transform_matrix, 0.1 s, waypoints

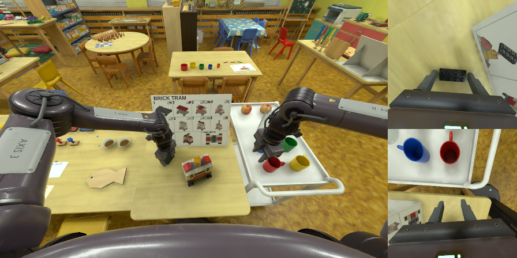R 405 -288 157, 0 0 -100, -98 -18 0, 41. L 469 132 12, 0 0 -100, 87 -50 0, 76. Base. Head -1 50. Camera 133 -2 668, 64 -1 -77, -1 -100 0
right matrix: 0.177 -0.984 -0.001 0.405 -0.984 -0.177 -0.002 -0.288 0.002 0.001 -1.000 0.157; gripper: 0.041
left matrix: 0.502 0.865 -0.003 0.469 0.865 -0.502 0.001 0.132 0.000 -0.003 -1.000 0.012; gripper: 0.076
base: 0.000 0.000 0.000
head: -0.013 0.874

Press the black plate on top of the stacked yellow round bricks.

right matrix: 0.177 -0.984 -0.001 0.405 -0.984 -0.177 -0.002 -0.288 0.002 0.002 -1.000 0.157
left matrix: 0.502 0.865 -0.002 0.469 0.865 -0.502 0.001 0.133 0.000 -0.003 -1.000 0.012; gripper: 0.036
head: -0.008 0.875
